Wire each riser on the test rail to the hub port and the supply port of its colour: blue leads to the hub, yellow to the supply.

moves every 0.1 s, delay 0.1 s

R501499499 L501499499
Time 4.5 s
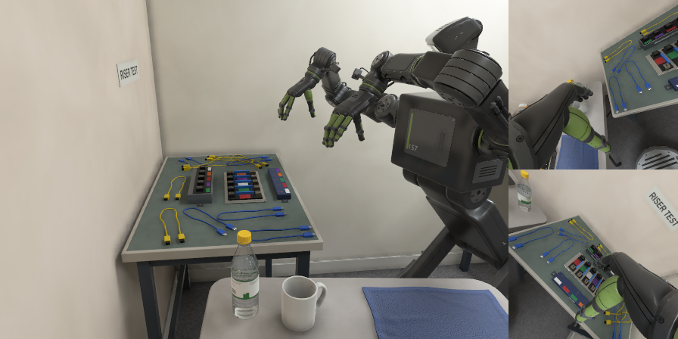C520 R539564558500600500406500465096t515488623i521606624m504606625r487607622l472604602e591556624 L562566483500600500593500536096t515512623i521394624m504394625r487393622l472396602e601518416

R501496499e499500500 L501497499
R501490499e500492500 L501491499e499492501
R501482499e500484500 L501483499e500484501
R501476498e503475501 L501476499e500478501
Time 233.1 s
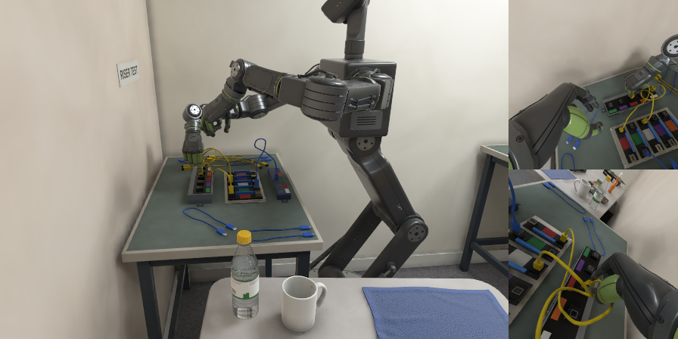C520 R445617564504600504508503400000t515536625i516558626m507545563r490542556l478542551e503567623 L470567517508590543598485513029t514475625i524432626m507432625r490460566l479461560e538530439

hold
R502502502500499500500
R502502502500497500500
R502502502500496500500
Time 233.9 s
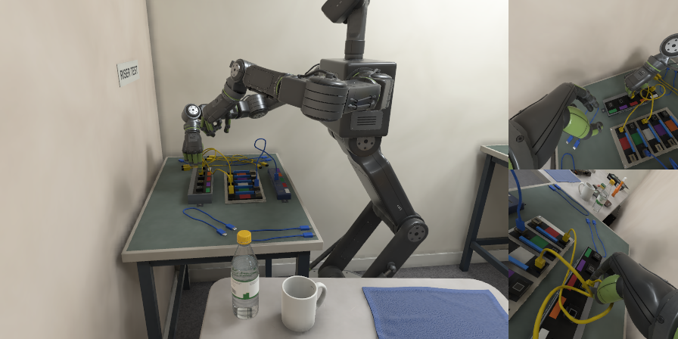C520 R445617564504600504511503401000t515536625i516558626m507545563r490542556l478542551e502567622 L470567517508590543598485513029t514475625i524432626m507432625r490460566l479461560e538530439

hold
hold
hold
R502503502t503519493i504480492m500499501l500499501
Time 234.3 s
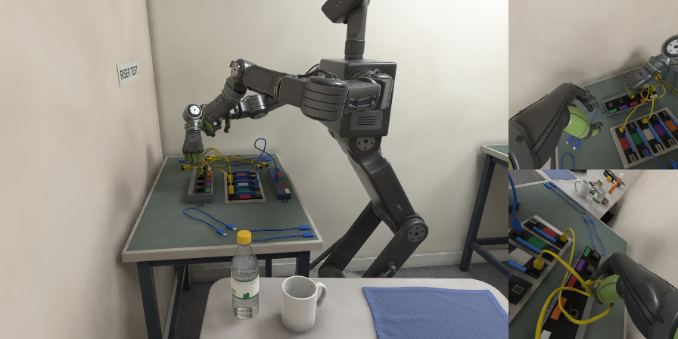C520 R445617564504600503509503400000t515536625i516558626m507545563r490542556l478542551e503567623 L470567517508590543598485513029t514475625i524432626m507432625r490460566l479461560e538530439

Rt504528488i506472487
R502505503i504471486r500501500
R502507504t503528487l501500500
R502508504m500501499
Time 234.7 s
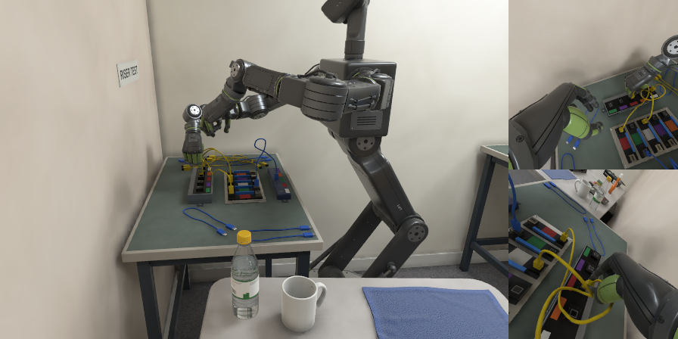C520 R445617564504600503509503400000t515537624i516557626m507544563r490543556l478541552e503568623 L470567517508590543598485513029t514475625i524432626m507432625r490460566l479461560e538530439

R502509504
hold
hold
hold
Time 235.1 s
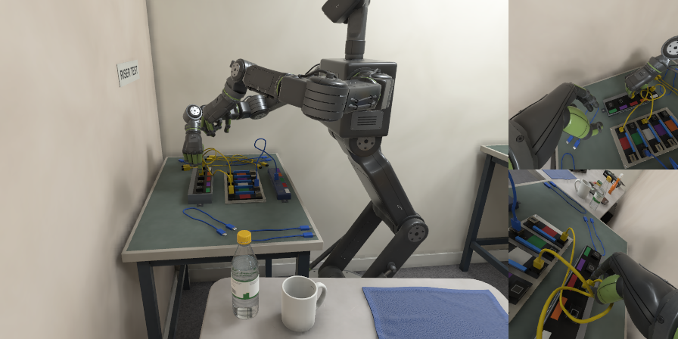C520 R445618564504600503509502400000t515538624i516558626m507545563r490543556l478541551e503568623 L470567517508590543598485513029t514475625i524432626m507432625r490460566l479461560e538530439

R503509504t504530486i506468484
R503511505t504531485i506467483
R503512506
R503513506l500500499
hold
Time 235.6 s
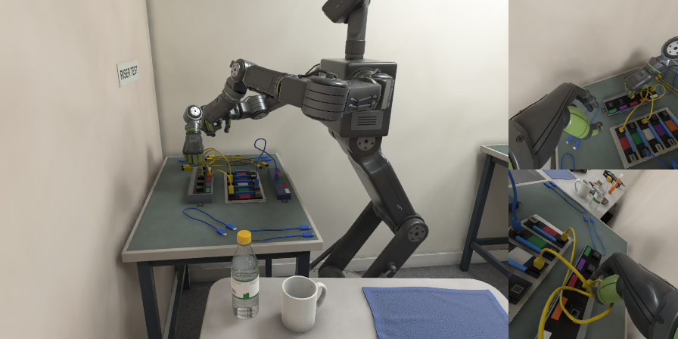C520 R445618564504600502509502400000t514538624i516558626m507545563r490543556l478541551e503568623 L470567517508590543598485513029t514475625i524432626m507432625r490460566l479461560e538530439

hold
R502509505
hold
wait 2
R502503503
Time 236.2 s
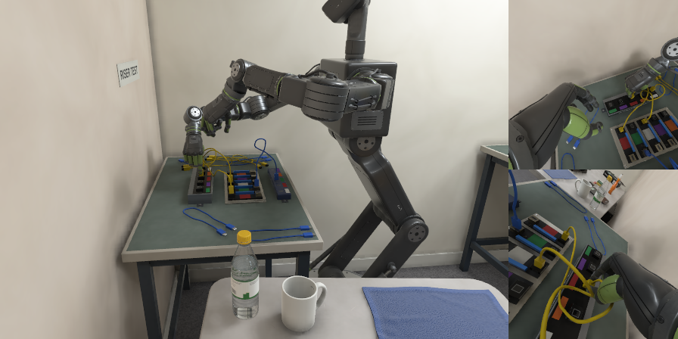C520 R445619564504600502509502400000t514538624i516558626m507545562r490543556l478541551e503568623 L470567517508590543598485513029t514475625i524432626m507432625r490460566l479461560e538530439

R501498501
R501496501
R501496501501500500500
hold
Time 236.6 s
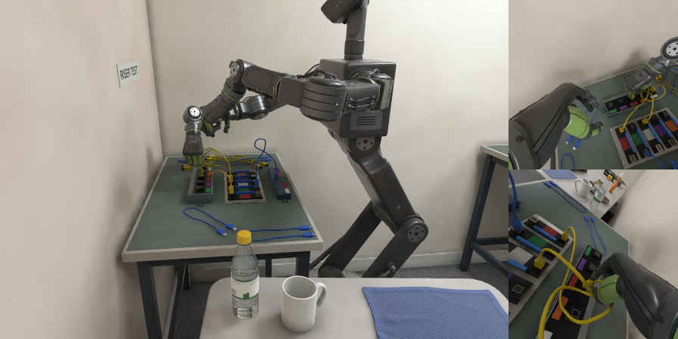C520 R445619564505600504509503400000t514537624i516558626m507545563r490543556l478541551e503568623 L470568517508590543598485513029t514475625i524432626m507432625r490460566l479461560e538530439

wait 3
R501497501
R501498501
R501499501t503522491i504476489m500500502r500499502l500499501
Rt502503498i501495497m500498506r500496504l500499503
Rt501490500i499509499m500497508r500498508l501497506
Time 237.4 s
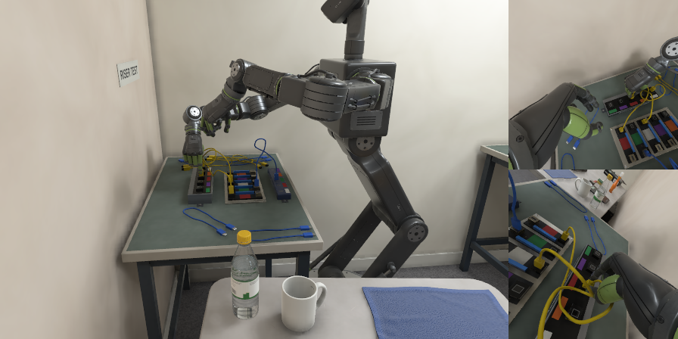C520 R445619564504600504509503400000t515537624i517558626m507545565r490541558l478541552e503568623 L470567517508590543598485513029t514475625i524432626m507432625r490460566l479461560e538530439

Rt500488500i498511499m499499508r500499507l501499507
Rt500488501i498511500m500499504
Rt500491500i499505500m500500502r500500502
Rt500494500i500500501m500501502r500500501l500500501
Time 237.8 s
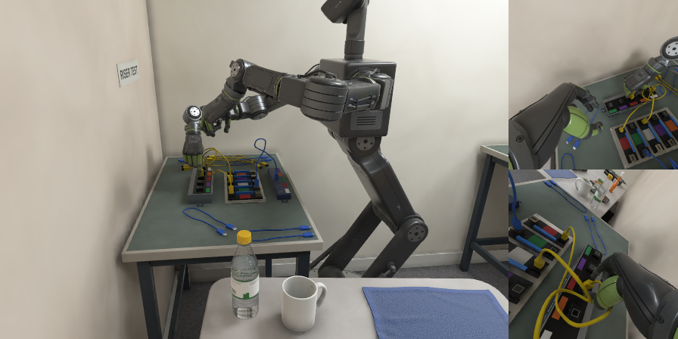C520 R445619564504600504509504400017t515524624i515570625m507543572r490540565l479539559e503568623 L470567517508590543598485513029t514475625i524432626m507432625r490460566l479461560e538530439

R501498500
R501492500t500499500
R501484501
R500475501t500502500
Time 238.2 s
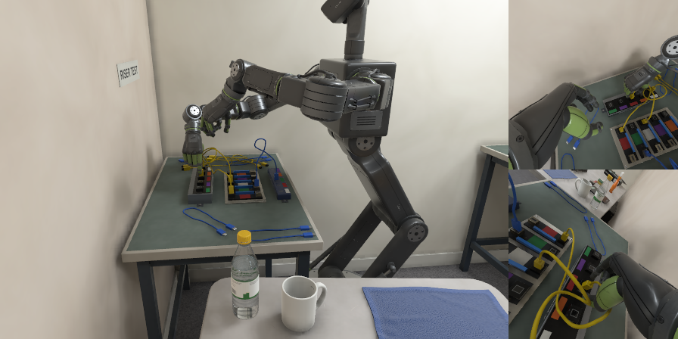C520 R445616564504600504509504400020t515521624i515569626m506544574r490540566l479539559e503567623 L470567517508590543598485513029t514475625i524432626m507432625r490460566l479461560e538530439

R498469501i500500499
R495461501t499502500
R493455503t499502501
R493452506e491471499
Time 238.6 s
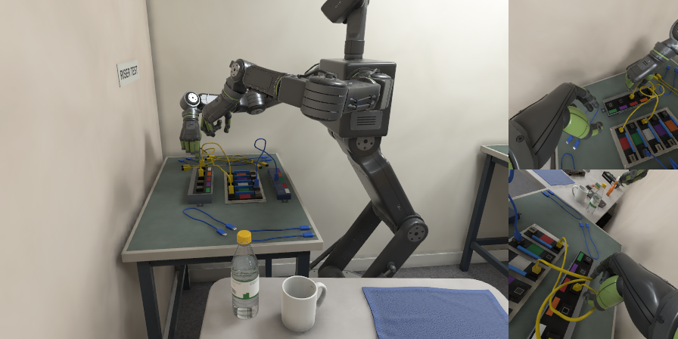C520 R443600565504600504508504400017t515524624i516568625m506544574r490540566l479539559e500560623 L470567517508590543598485513029t514475625i524432626m507432625r490460566l479461560e538530439

R494452510t500502500
R495456514
R497463514
R498477510
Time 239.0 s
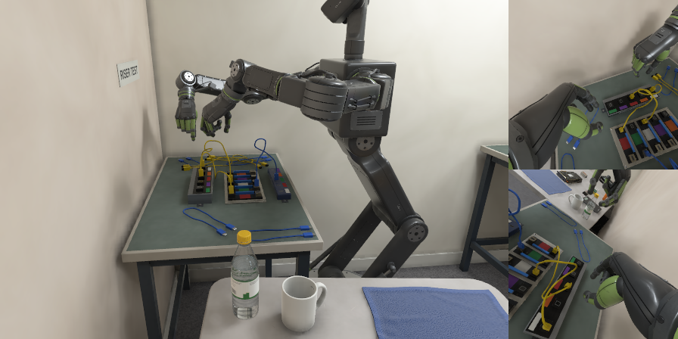C520 R440582569504600504508503400015t515526624i516568625m506544574r490540566l479539559e497549625 L470567517508590543598485513029t514475625i524432626m507432625r490460566l479461560e538530439

R500490505t500499500
R501497501
hold
hold
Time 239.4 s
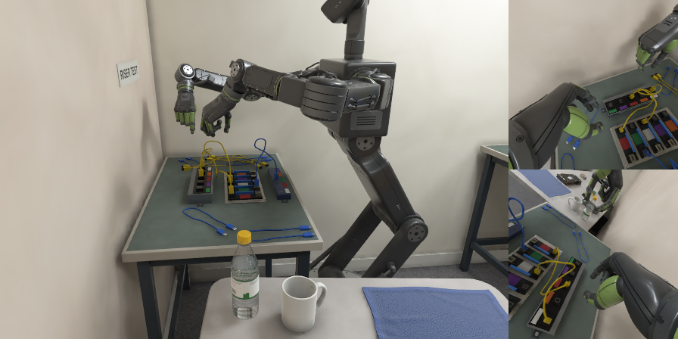C520 R439579571505600504508504400016t515525624i516568625m506544574r490540566l479539559e497548624 L470567517508590543598485513029t514475625i524432626m507432625r490460566l479461560e538530439

hold
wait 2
L502505498498498499500
L505519492495493496500
L509537484490487493500
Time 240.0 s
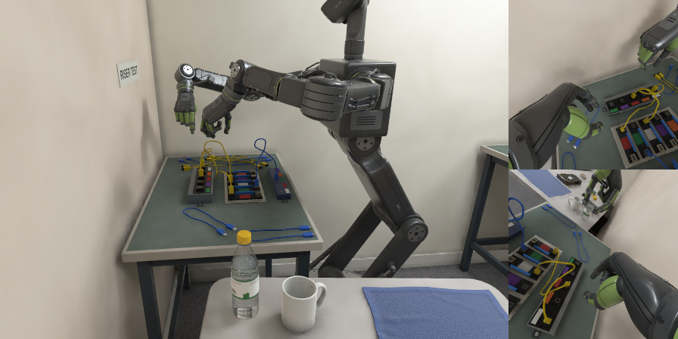C520 R439579571504600504508504400016t515525624i516568625m506544574r490540566l479539559e497548624 L471571515509591540597483518029t514475625i524432626m507432625r490460566l479461560e538530439

L512550475485481491500
L515555468482476492500e493506505
L518553464480474495500e492506506
L519545463480476500500e492507507
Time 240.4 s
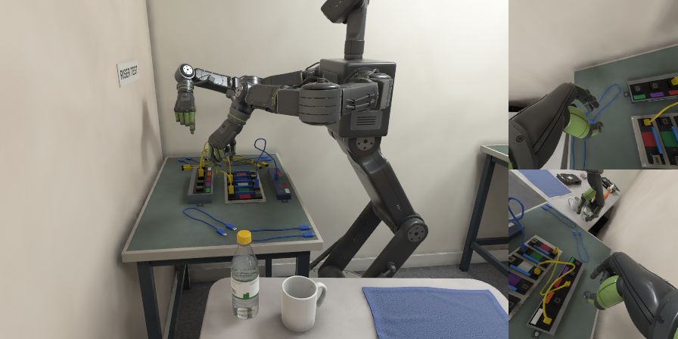C520 R439579571505600504508504400016t515525624i516568625m506544574r490540566l479539559e497548624 L477594501509598520583481552029t514475625i524432626m507432625r490460566l479461560e536533441

L518534467482479503500e493507505
L514522474486484505500e494505505
L509512483491490504500
L505505493495496502500
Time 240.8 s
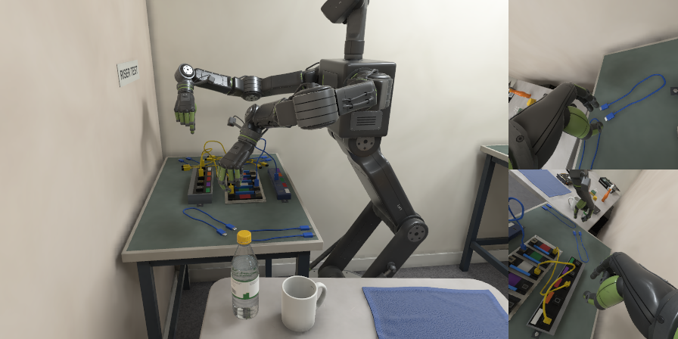C520 R439580571505600504508504400016t515525624i516568625m506544574r490540566l479539559e497548624 L482605489501600501568499573029t514475625i524432626m507432625r490460566l479461560e534536442

hold
hold
L501512500
L501526500
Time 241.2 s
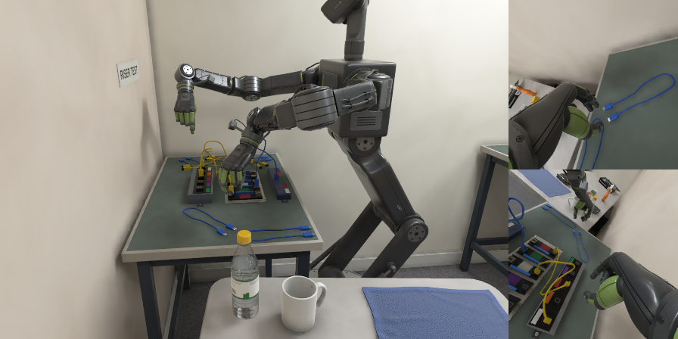C520 R439579571505600504508504400016t515525624i516568625m506544574r490540566l479539559e497548624 L482608488501600499568500574029t514475625i524432626m507432625r490460566l479461560e534537443

L501533501
L500533501
L501527501
L501518501
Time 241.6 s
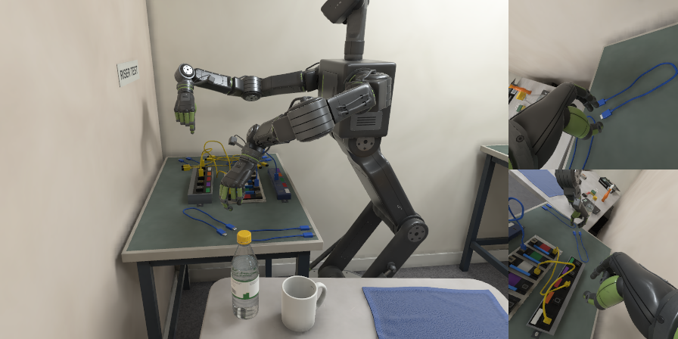C520 R439579570505600504508504400016t515525624i516568625m506544574r490540566l479539559e497548624 L482622488501600499568500573029t514475625i524432626m507432625r490460566l479461560e532544445

L501509501
L501503500
hold
hold
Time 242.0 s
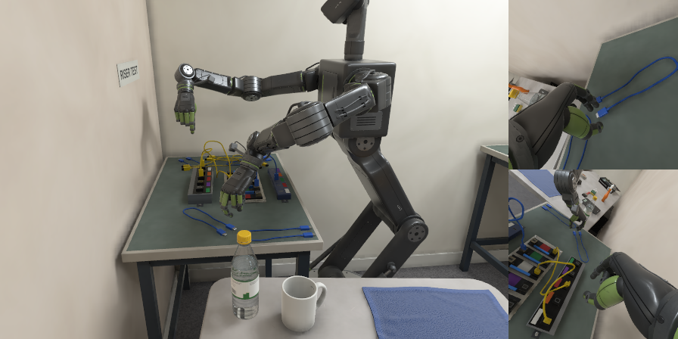C520 R439579571504600504508504400016t515525624i516568625m506544574r490540566l479539559e497548624 L482624488501600499568500573029t514475625i524432626m507432625r490460566l479461560e532545445

hold
L496511494501500502500
L492522488501501503500
L495524489
L498518496500501501500
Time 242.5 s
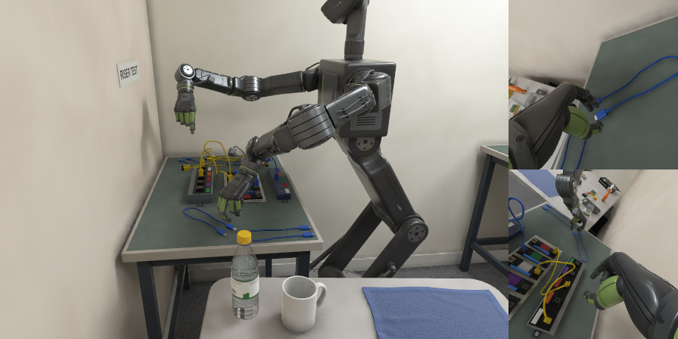C520 R439579571505600504508504400016t515525624i516568625m506544574r490540566l479539559e497548624 L480630485498600500569501573029t514475625i524432626m507432625r490460566l479461560e533549445

L500512500
L501506501500500501500
hold
Lt501500500
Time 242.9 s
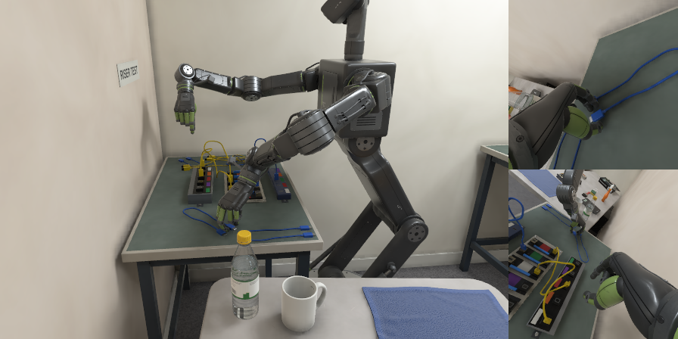C520 R439579571504600504508504400016t515525624i516568625m506544574r490540566l479539559e497548624 L480635485497600500569502572028t514475625i524432626m507432625r490460566l479461560e533550445

hold
Lt501494500i500506500m500505500
hold
Li500507500m500505500
Lt501493500i500507500m500505500
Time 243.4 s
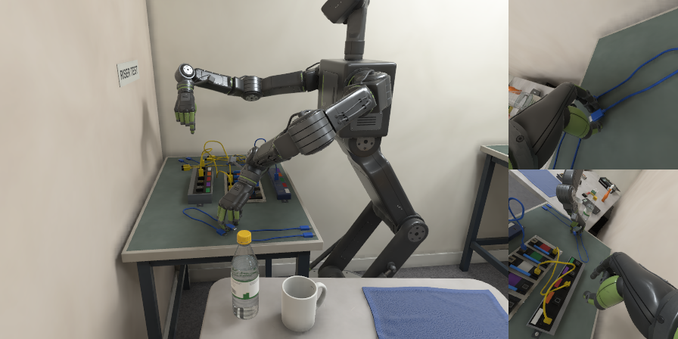C520 R439579571504600504508504400016t515525624i516568625m506544574r490540566l479539559e497548624 L480635485498600501569501572021t514472625i524437626m507436625r490460566l479461560e533550445

Lt501493500i500507500m500505500
Lt501493499i500507499m500505500
Lt501495499i499503499m500501500
Lt501490497i498505498m500502498r500500499l500500499
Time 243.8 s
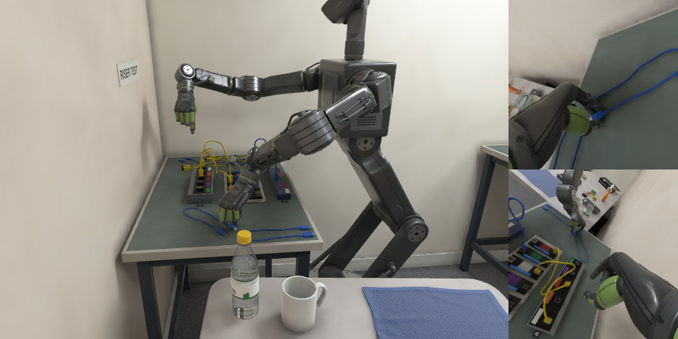C520 R439579571504600504508504400016t515525624i516568625m506544574r490540566l479539559e497548624 L480635485498600501569501572014t514470626i525442626m507440626r490460566l479461560e533550445

Lt502485496i498507498m499504498r500500497l500500497
Lt502483495i498508497m499506497
Lr500500497l501500497
Lr500500497
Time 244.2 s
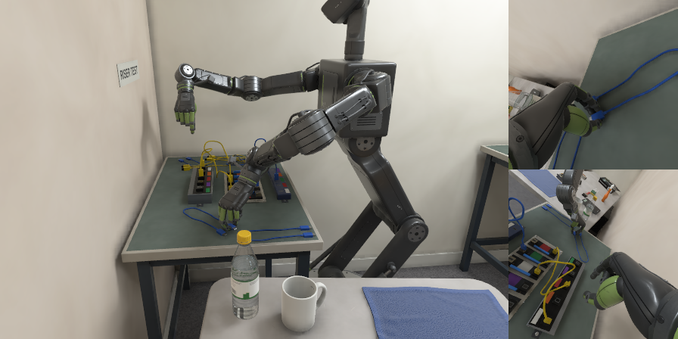C520 R439579571504600504508504400016t515525624i516568625m506544574r490540566l479539559e497548624 L480635485498600501569501572013t514469625i524442626m506441625r490460563l479461557e533550445

Lr500500497l501499498
Lr500500497l500499498
hold
R506501496499503499500 L501498499r500499497l500500498
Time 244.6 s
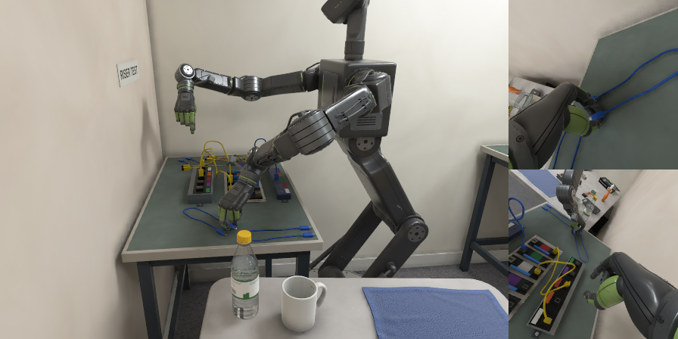C520 R439579571504600504508504400016t515525624i516568625m506544574r490540566l479539559e497548624 L480635485498600501569501572012t514469625i524442626m506441625r490460560l479460554e533550445

R513504489499509498500 L501490499
R522509482498515496500 L501478499500501501500l500499498
R529511476497520494500 L500465498500503501500
R533514473496523494500 L500456495501505501500r500499499
